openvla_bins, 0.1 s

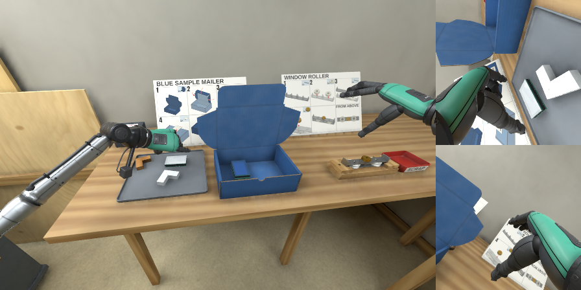R 373 -86 459, -25 23 94, -26 -95 16, 96, tips 15 -12 123, 21 106 124, 4 106 125, -13 107 122, -28 104 102. L -164 24 619, -4 25 97, -100 7 -6, 68, tips 15 10 123, 15 -102 125, 6 -43 74, -10 -40 66, -21 -39 59. Base. Head 5 24. Camera 422, -1 -84 -54

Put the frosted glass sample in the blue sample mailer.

128 128 128 128 128 128 255 128 128 128 128 128 128 128 128 128 128 128 128 128 128 128 128 128 128 128 128 128 180 128 128 128 128 128 128 128 128 128 128 128 128 128 128 128 128 128 128 128 128
